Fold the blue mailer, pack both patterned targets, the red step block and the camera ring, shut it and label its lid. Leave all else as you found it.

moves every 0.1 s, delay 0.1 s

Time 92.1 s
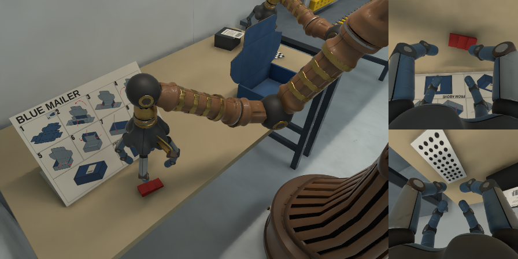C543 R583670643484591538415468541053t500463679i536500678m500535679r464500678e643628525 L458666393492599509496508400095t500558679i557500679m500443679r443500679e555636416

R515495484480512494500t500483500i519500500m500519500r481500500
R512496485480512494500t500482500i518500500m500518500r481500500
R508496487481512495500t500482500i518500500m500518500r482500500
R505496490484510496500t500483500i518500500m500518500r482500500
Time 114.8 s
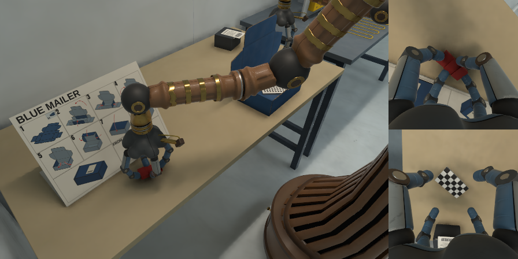C543 R600666595500600500406500467120t500430679i570500679m500569679r430500679e679600527 L456679397500600500553500415030t500522678i540500677m501473678r457499677e559600417

L522482517500503500500
L532488526500504500500
L538493530500504500500i483500494m498523488
L540495531501504499500
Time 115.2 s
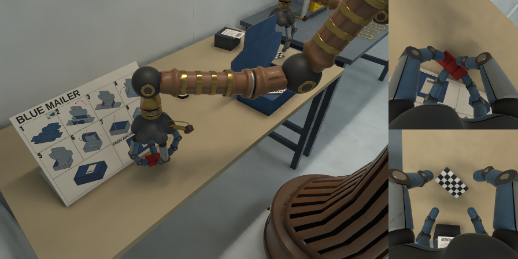C543 R600666595500600500406500467120t500430679i570500679m500569679r430500679e679600527 L465671405499600499550500413030t500522678i541500677m501473678r457500677e569604416

L540495530501505499500
L539495530501505499500i481499492m499517491r520498493
L540495530501505499500
L540495531501505499500
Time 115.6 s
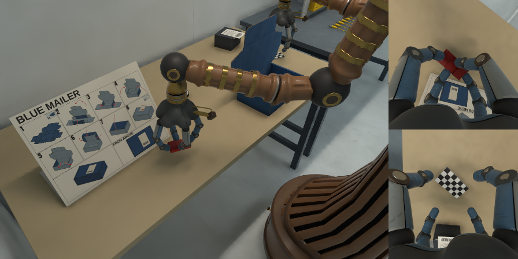C543 R600666595500600500406500467120t500430679i570500679m500569679r430500679e679600527 L482669419499600499544500410021t500518676i541501678m501477676r458502677e586609407

L540494530501505499500
L540493530501505499500
L540492530501505498500
L539492530501505498500
